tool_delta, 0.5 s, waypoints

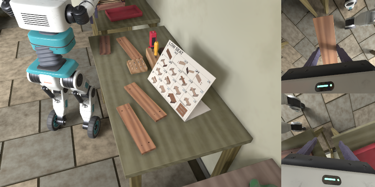R -397 892 1822, 0 100 0, 23 0 97, 97. L -766 830 1802, 0 100 0, -21 0 -98, 68. Base. Camera 998, 0 70 71, 100 0 0

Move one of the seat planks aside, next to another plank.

R498500500500500500500 L501499499500500500486 B508500379
